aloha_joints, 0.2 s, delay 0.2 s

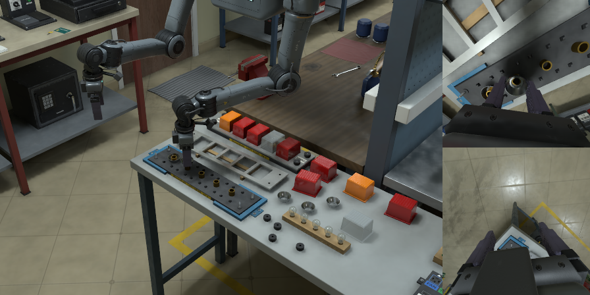R joints 20 1 -2 87 5 -107 35, 540 -246 208, 0 0 -100, -63 -78 0, 94. L joints 2 -1 -29 85 1 -88 -12, 399 53 60, 0 0 -100, 64 77 0, 44. Torso joints 668. Base. Camera 1418 1213 1154, -59 -58 -56, -69 72 -1
[0.043, -0.023, -0.498, 1.482, 0.020, -1.531, -0.214, 0.46, 0.349, 0.017, -0.038, 1.511, 0.093, -1.861, 0.618, 1.00, 0.668, 0.000, 0.000, 0.000]

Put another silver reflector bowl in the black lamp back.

[0.049, -0.027, -0.497, 1.438, 0.018, -1.493, -0.215, 0.44, 0.350, 0.017, -0.038, 1.511, 0.093, -1.861, 0.618, 1.00, 0.668, 0.000, 0.000, 0.000]
